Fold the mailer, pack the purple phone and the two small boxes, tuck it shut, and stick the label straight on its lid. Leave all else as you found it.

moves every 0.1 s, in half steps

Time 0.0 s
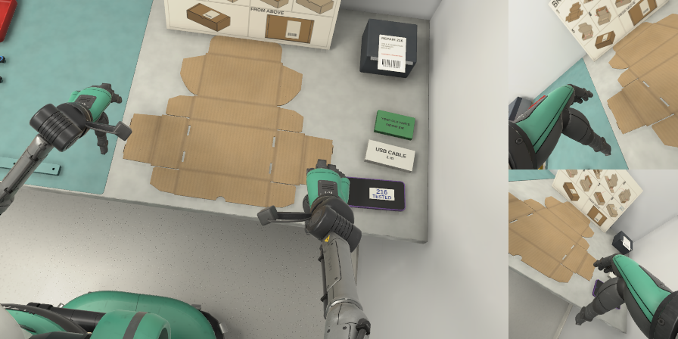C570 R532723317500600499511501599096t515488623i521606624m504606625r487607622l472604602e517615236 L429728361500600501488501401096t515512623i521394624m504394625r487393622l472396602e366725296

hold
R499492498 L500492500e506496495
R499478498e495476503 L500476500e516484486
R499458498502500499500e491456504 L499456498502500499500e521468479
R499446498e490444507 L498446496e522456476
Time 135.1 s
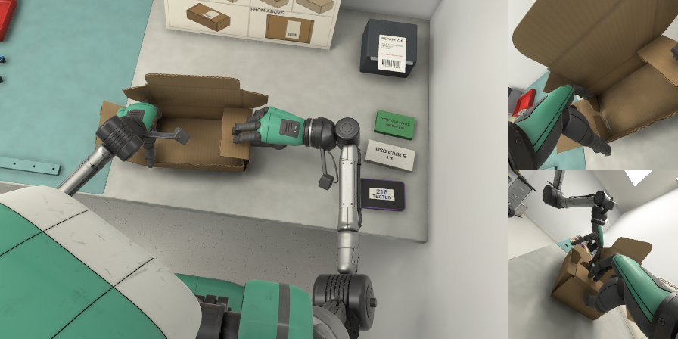C570 R500740357439577519422437502032t515524624i524570626m507570625r490540566l479539560e543712269 L450738357500600494500494400096t515512623i524394624m506393625r490460566l479461559e386718287

Lm500503501
hold
hold
Lm500503501
Lm500504501
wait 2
L499518494507500501500
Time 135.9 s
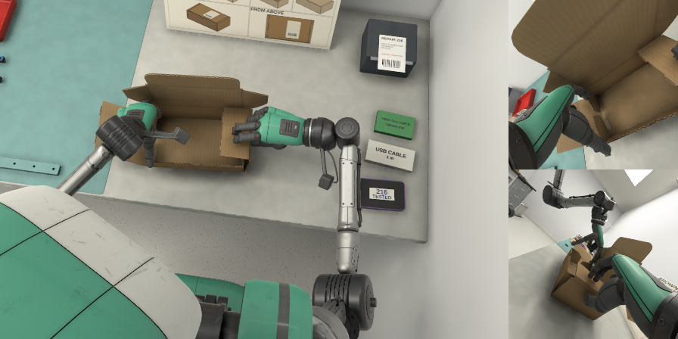C570 R500740357439577519422437502032t515524624i524571625m507570625r490540566l479539560e543712269 L450738357500600494500494400096t515513623i524394624m507393625r490460566l479461559e386718287

L498526492521500501500m499504502
L499530489529500500500
L498530490529500500500
Ri500499500 L498524492
L498516496504500500500
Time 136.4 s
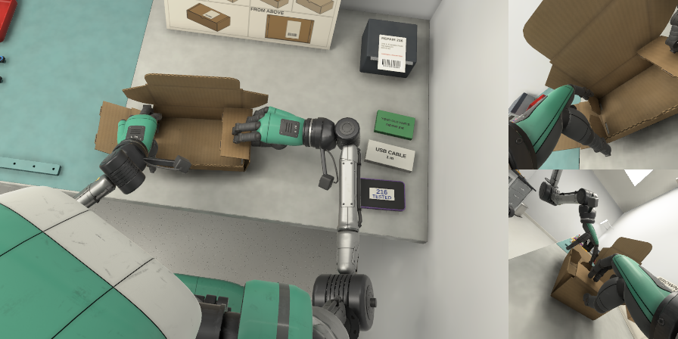C570 R500740357439577519422437502032t515524624i524571625m507570625r490540566l479539560e543712269 L450741356500599516500516401096t515513623i524394624m506393625r490460566l479461559e380718278

hold
hold
Lm500505501
L498510501i500506501m500507500
L498510505
Ri499499500 L499508507m500506500
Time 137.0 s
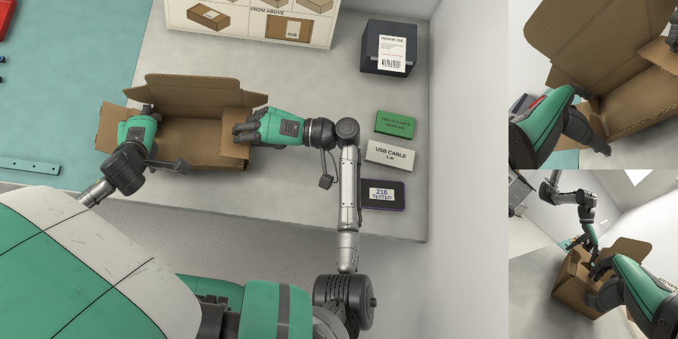C570 R500740357439577519422437502032t515523624i524570625m507570625r490540566l479539560e543712269 L450742357500598518500518402096t515513623i524400625m507394624r490460566l479461559e379718278

L499508507t500493502i500503501m500504501
R494502501495496503500 L498508505t500478505i499510502m500511502r500500498l500499498
R483506501485490510500 Lt501464504i499517502m500518502r500500497l501500497
R478508504483490506500 Lt501469502r500500497l501499497
R480510505489494490500i501499500 Lt502481501i500507500r500500497l501499498
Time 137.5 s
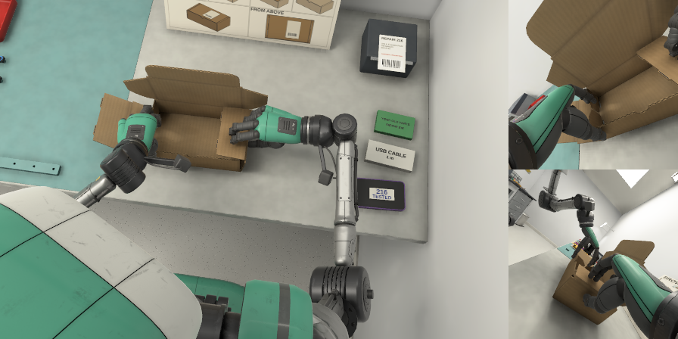C570 R497741356435575510424435503033t515523624i523570625m507571625r490540566l479539560e541711273 L450742357500599517500517401056t515483628i523416627m506409626r490460563l479461557e380718279

R487508502495498476500 Lt500524496i501484498m500491499r500500502l500500502
R491506500497500470500e521492497 Lt500534495m500487499r500500502l500501503
R495506498499500479500m499500500e516494497 Lt500524496r500500502
R497504499 Lt500507499r500500502
R499502498501500497500 Lt500499501l500500501
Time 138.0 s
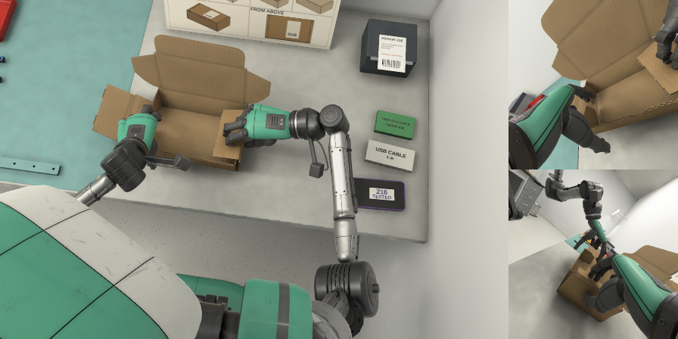C570 R496743357449586507414449504033t515523624i524570625m506571625r490540566l479539560e544710274 L450743357500599516500516401094t515509624i524400625m506400625r490460565l479461559e380719279

Rm500499500
R500502500 Lt500498500
hold
hold
R500500500
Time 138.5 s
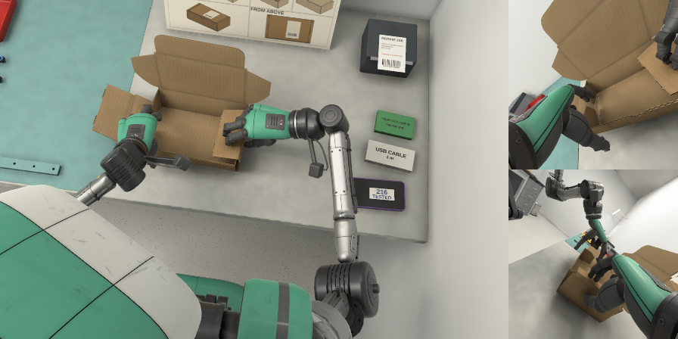C570 R496743357449586508414449504032t515523624i524570625m506571625r490540566l479539560e544710273 L450743358500599516500516401092t515507624i524400625m506400625r490460566l479461560e380719279

hold
hold
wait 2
R499502498
R499504498 L502498499
R499504498499500498500
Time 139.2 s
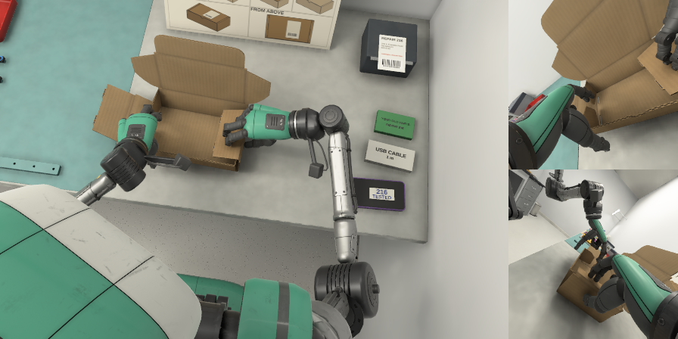C570 R496743357449586508414449504032t515523624i524570625m506570625r490540566l479539560e544710273 L450743358500599516500516401092t515507624i524400625m506400625r490460566l479461560e380719279

hold
hold
Rm501500500 L500478500
L499460503498502501500
L497462521494512501500
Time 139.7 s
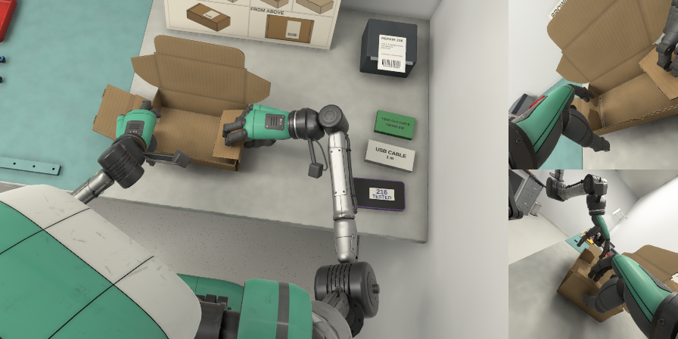C570 R495743357450586508414449504032t515523624i524570625m507571625r490540566l479539560e544710273 L450738358500599515499515401092t515507624i524400625m506400625r490460566l479461560e381718280

Ri500499500 L494478543487524502500
L489488556486530502500
L489490556486532502500
Rm499499500 L492500544489526501500
L495508531493518499500
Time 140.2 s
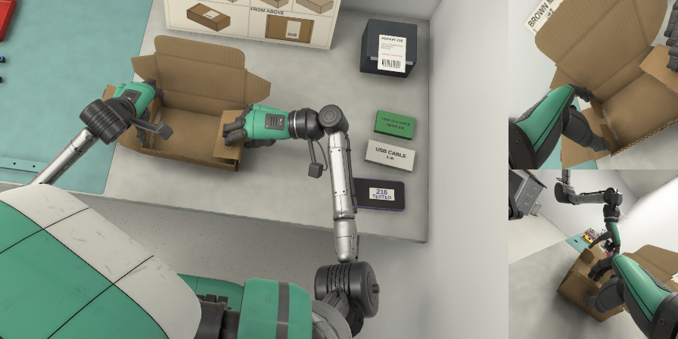C570 R495743357450586507414449504033t515523624i524570625m506571625r490540566l479539560e544710273 L448736369500600504475504403092t515507624i524400625m506400625r490460566l479461560e379714291

L496514515496510500500
L498514505
hold
L500506500
hold
hold
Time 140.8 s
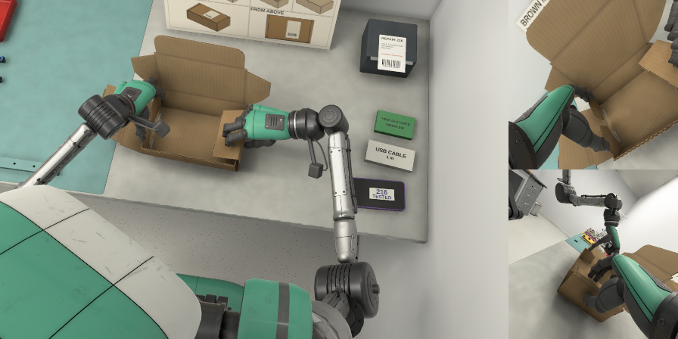C570 R495743356450586507414449504032t515523624i524570625m506571625r490540566l479539560e544710273 L448738371500600503472503404092t515507624i524400625m506400625r490460566l479461560e379713292

hold
L499506498t500496501i500503500m500503501
L499510498t500490500i500508500m500509500
L499512498500502500500t500492500i500506500m500502500
L498512496t501484501i499505501m500508500r500500499l500500499
L496512497498502501500t502468499i499514501m500517499r500500497l501500497
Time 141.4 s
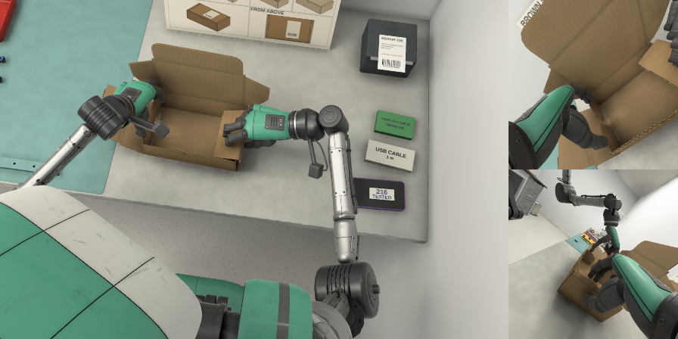C570 R496743356450586508414450504032t515523624i524570625m506570625r490540566l479539560e544710273 L448738371500600504472504404076t515498624i524407626m506405625r490460566l479461559e378713291

L498512496t503459494i499521499m500523497
L499512498497502499500t503465492i499519498m499520497r500500497l501500497
L499510498t499517501i501496499m500499502r500500502l500500502
Lt498534504i501485500m500486503r500500502
Lm501482503
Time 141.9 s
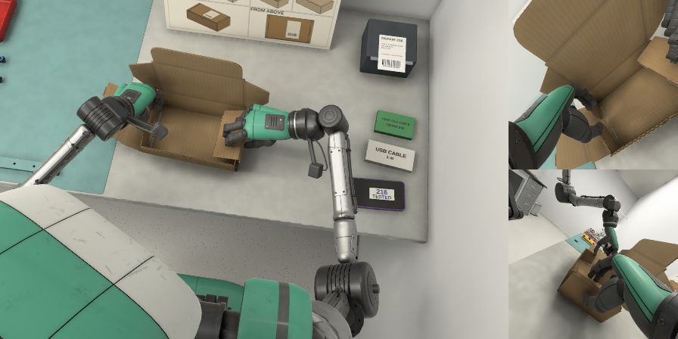C570 R495743356450586507414450504032t515523624i524570625m506570625r490540566l479539560e544710273 L447740370501600502470502405046t516482624i523418625m506421624r490460565l479461558e378713291

Lm500485501r500500501l500500501
Li500498500m500489501
L501500502
R500500500 Lt499502500
hold
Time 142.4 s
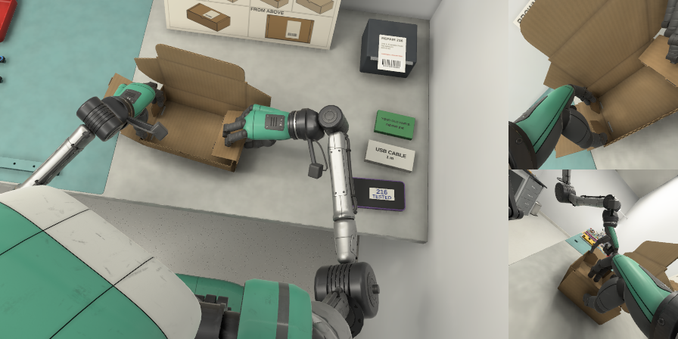C570 R495743356450586507414450504032t515523624i524571626m506570625r490540566l479539560e544710273 L447739370501600502471503404069t516494624i523412625m506409625r490460566l479461559e378713291

Ri500498499
Lm500497500
L500504500
R501502502 L500506500m501498500
Rt500501500i500499500m500499500 L500508500m501499500
Rt500505499i499498500m500497499r500500499l500500499 Lt498501500
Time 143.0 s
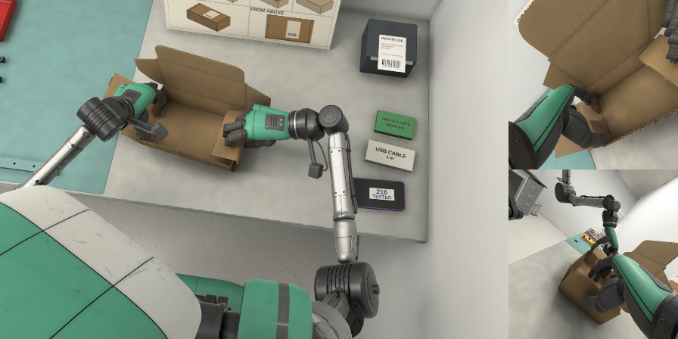C570 R495743356450586508414449504032t515523624i524571625m506570625r490540566l479539560e544710273 L447740370501600503471503404069t516495624i523412625m507409625r490460566l479461559e378713291

R501502502t500506499i499497500m500496499r500500497l500500497 Lt498501501m500499501
Rl501500497
Rr500500497
Rr500500497l501501498 Lm500498501
Rt500501500i500498499m500497499l500500498
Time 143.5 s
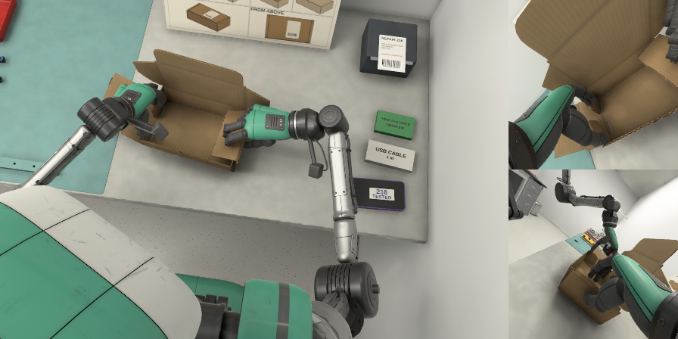C570 R496743356450586507414449504030t515526624i523571625m506570625r490540561l479540556e544710273 L447740370501600502471503404068t516495625i523412625m507412626r490460566l479461559e378714291

R495504503498502510500m500498499r500501498l500501498 Lt497500499
R487510506497502521500t500500501i500499500m500498500
R485516505495504513500t500501500i500499500m500498500r500501500l500501501 Lm500498500
R486522502496508491500t500502500i500498500l500500501
R493528499498508492500i500498500m500499500
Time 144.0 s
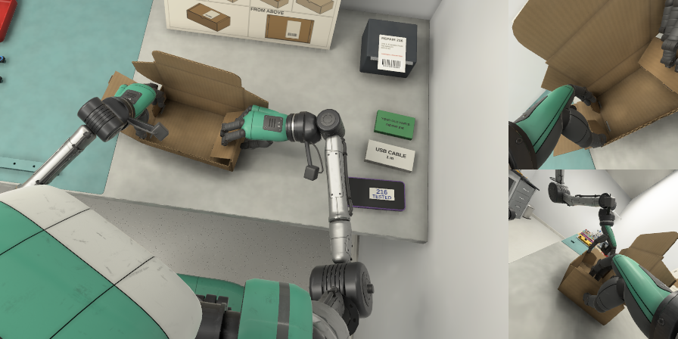C570 R493746357447585507416447509031t515524624i524571625m506569625r490541561l479540555e542711273 L447740370501600502471502404068t513495624i523412625m506411626r490460566l479461559e378714291

R501534497502506513500t499501500i500499500r500500501 Lt501500500
R503530496501504521500t499500500l500500501 Lt502500500
R501520497502502513500r500499502 Lt502501500
Rt500501499i500495499m500496499 Lt502501500m499500500
Rt500504499i499493499m500495498r499500500
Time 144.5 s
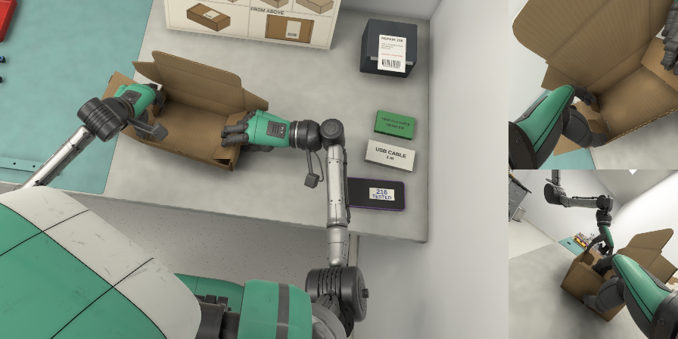C570 R494748357439579511422438510034t515524624i524574626m506572626r490541562l478540556e540713272 L447740370501600502470502404068t515494624i524412625m506410626r490460566l479461559e378713291

Rt500506499i499492499m500494498r499501498l501500498
Rt500511498i499490498m500492497r500500497 Lt501502500m500501500
Rt500512498m500492498r500501497l500501498
Rl500501498
Rr500501498l500501498
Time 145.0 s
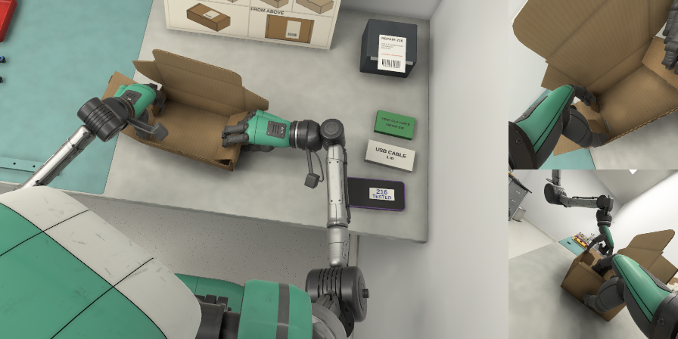C570 R494748357439579511422438510031t515525624i524572625m507570625r490543559l478541553e540713272 L447740370501600502470502405067t515494624i524412625m506411625r490460566l479461559e378714291

Rt500510498i499493499r500500498 L500498500498502501500t500498500i500503500m501503500
Rt500508498i499494499m499495499r500500498l500500498 L499478498500510500500t500492500i500509500m501508500
Rt500507498r500500498 L496462497502520499500t500489500i500512500m500512500
Rt500506499i500495499m500496499 L494466501504528498500t500489500i500512500m500512500
Ri500494499 L495484503503534496500t500490500i500511500m500512500
